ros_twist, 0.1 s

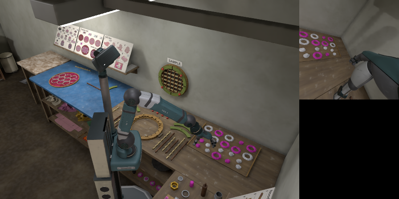R 554 -32 346, 0 0 -100, 99 -10 0, 96, tips 15 -12 123, 21 106 124, 4 106 125. Base. Camera 193 -968 1393, 2 81 -59, 100 -3 -1

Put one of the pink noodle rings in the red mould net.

twist: {linear: {x: 0.000, y: 0.000, z: 0.000}, angular: {x: 0.00, y: 0.00, z: 0.00}}
gripper: {position: 0.096}
thumb: {thumb_x: 0.000, thumb_y: 0.000, thumb_z: 0.000}
index: {index_x: 0.000, index_y: 0.000, index_z: 0.000}
middle: {middle_x: 0.000, middle_y: 0.000, middle_z: 0.000}
cmd_vel: {linear: {x: 0.058, y: 0.001}, angular: {z: 0.42}}
